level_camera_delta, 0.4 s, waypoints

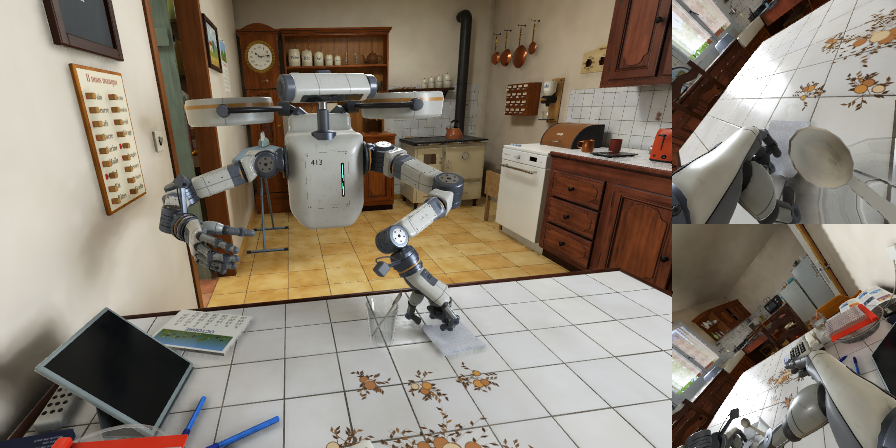R -206 264 691, 98 19 -5, -4 -2 -100, 96, tips 15 -12 123, 21 106 124, 4 106 125, -13 107 122, -28 104 102. L 198 493 699, 0 100 1, -86 -1 51, 26, tips 16 -18 108, 16 -76 108, 6 -43 74, -10 -41 64, -21 -39 59. Camera 1260, -1 32 95, 100 4 0

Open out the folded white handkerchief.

L504502497500500501501t500501500i500499500m500500500r500501502l500500501
